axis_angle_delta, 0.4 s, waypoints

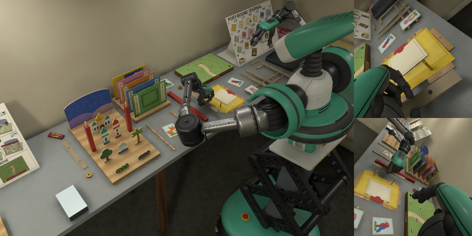R 481 -287 225, 5 25 -97, 23 94 26, 96, tips 15 -12 123, 24 105 125, 7 106 125, -10 40 66, -22 39 59. L 479 110 26, 0 0 -100, 0 100 0, 9, tips 18 -30 107, 18 -63 108, 6 -45 63, -10 -43 56, -22 -42 51. Base. Camera -298 953 992, 56 -47 -68, -65 -76 0

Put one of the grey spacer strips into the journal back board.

right position: 0.0 0.0 0.0; gripper: 9.6; thumb: 0.0 0.0 0.0; index: 0.0 0.1 0.0; middle: 0.0 0.0 0.0; ring: 0.0 0.0 0.0; little: 0.0 0.0 -0.1
left position: -1.2 -4.1 4.0; rotation: -0.62 0.43 0.66 0.6; gripper: 0.0; thumb: 0.0 -0.5 -0.3; index: 0.1 0.6 -0.3; middle: 0.0 0.0 0.0; ring: 0.0 0.0 0.1; little: 0.0 0.0 0.0
base: 0.0 0.0 0.0
